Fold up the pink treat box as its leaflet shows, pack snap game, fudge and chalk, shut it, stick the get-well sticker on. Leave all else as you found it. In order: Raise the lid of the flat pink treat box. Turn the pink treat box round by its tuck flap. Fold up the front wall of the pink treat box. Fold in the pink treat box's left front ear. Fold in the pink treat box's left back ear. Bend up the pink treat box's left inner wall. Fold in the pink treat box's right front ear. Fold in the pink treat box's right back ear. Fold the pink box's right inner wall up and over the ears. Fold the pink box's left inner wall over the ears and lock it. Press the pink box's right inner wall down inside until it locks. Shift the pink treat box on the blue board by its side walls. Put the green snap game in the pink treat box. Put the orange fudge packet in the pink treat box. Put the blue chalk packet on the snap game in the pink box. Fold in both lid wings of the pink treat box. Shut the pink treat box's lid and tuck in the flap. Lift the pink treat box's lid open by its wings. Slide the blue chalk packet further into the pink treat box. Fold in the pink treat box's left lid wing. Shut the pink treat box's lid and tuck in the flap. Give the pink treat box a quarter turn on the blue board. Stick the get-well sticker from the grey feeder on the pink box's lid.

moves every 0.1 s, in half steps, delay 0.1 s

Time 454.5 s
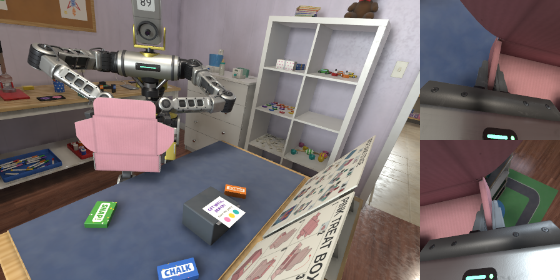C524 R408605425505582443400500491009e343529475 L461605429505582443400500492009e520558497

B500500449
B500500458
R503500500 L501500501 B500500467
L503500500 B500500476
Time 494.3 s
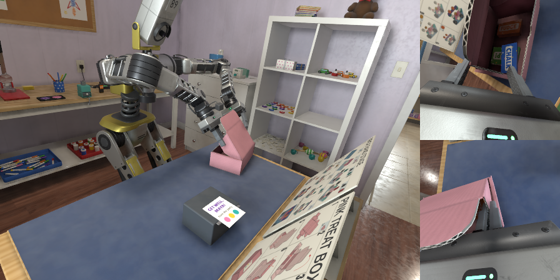C524 R524593457560576473455504411002e456522415 L544591497528563428431566530060e521532605

hold
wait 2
R501498501500500500511
hold
hold
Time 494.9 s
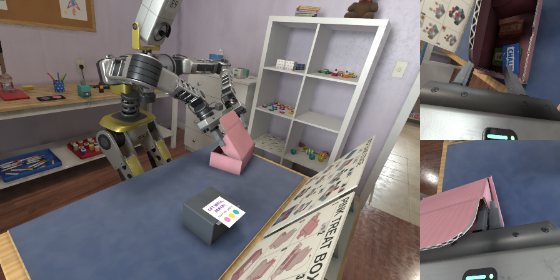C524 R524593457560575473455504411013e456522415 L544591497529563428431566530057e521532604

R500500500 L497506500
R493492504
R480476507
R471464513
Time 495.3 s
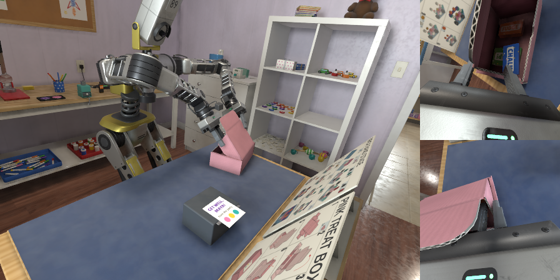C524 R523592457560575473455504411013e455522415 L544591497529563428431566530057e521533604

R468458515
R466458495497482503500e456468478
R465458458490450509500e397466445
R475452445485430511500e371462443
